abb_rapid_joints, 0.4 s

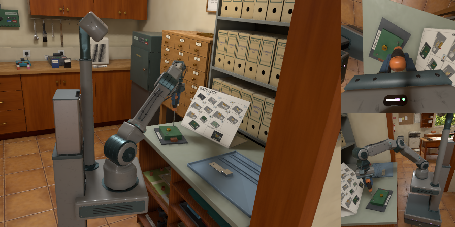R joints -32 46 45 56 -30 88 -55, 436 500 205, -1 1 -100, 83 56 0, 32. Torso joints 390. Base. Camera -33 -1118 750, 25 91 -35, 97 -24 7
MoveAbsJ [-32.4,45.8,45.3,56.1,-30.1,87.9,-55.4], vmax, fine, tool0;
g_MoveTo 31.5;
Set_torso [389.7];
Set_base [0.0,0.0,0.0];

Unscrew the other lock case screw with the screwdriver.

MoveAbsJ [-28.6,48.9,56.0,56.8,-38.7,90.2,-107.7], vmax, fine, tool0;
g_MoveTo 21.8;
Set_base [0.0,0.1,0.0];
